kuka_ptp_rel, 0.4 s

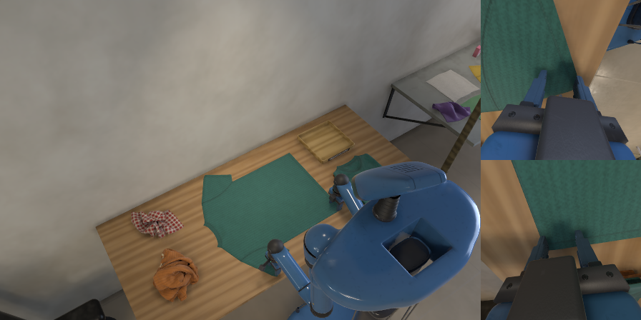R joints 8 4 102 0 -106 -98, 451 -272 816, 0 0 -100, 100 -1 0, 51. L joints 4 -17 122 0 -105 -94, 325 231 815, 0 -1 -100, -100 0 0, 51. Torso joints 686. Base. Camera -378 795 2741, 56 -32 -77, -53 -85 -3

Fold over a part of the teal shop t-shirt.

R: GRIP(50.0)
L: GRIP(48.0)
